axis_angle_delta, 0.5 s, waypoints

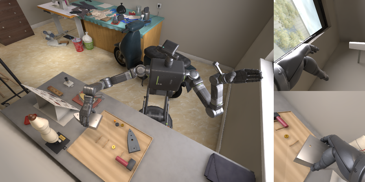R 517 -528 216, 4 3 -100, 99 -14 4, 96, tips 14 -11 123, 21 105 124, 4 103 126, -12 100 122, -28 98 106. L 412 309 663, 84 -32 44, 0 -81 -59, 96, tips 15 12 123, 21 -106 124, 4 -106 125, -13 -107 122, -28 -104 102. Base. Camera 977 -157 1088, -67 -7 -74, -13 99 3

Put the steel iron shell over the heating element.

right position: -0.1 0.0 0.1; gripper: 8.4; thumb: -0.2 1.8 0.2; index: 0.0 -1.3 0.3; middle: 0.1 -1.5 0.0; ring: 0.0 -0.9 0.2
left position: 0.0 -0.1 0.0
base: 1.6 4.2 -17.1
